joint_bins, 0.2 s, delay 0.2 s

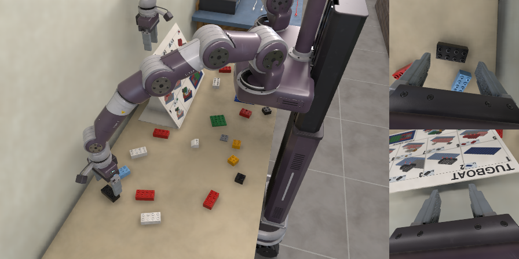R joints -18 40 10 82 0 47 18, 509 -47 307, 0 0 -100, 0 100 0, 54. L joints 33 79 21 40 0 40 -147, 487 465 55, 0 -1 -100, 91 -41 0, 85. Torso joints 831. Base. Camera 48 994 954, 18 -68 -71, -96 -27 2

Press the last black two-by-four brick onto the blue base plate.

128 128 128 128 128 128 128 146 129 142 122 119 128 129 128 232 128 128 128 128
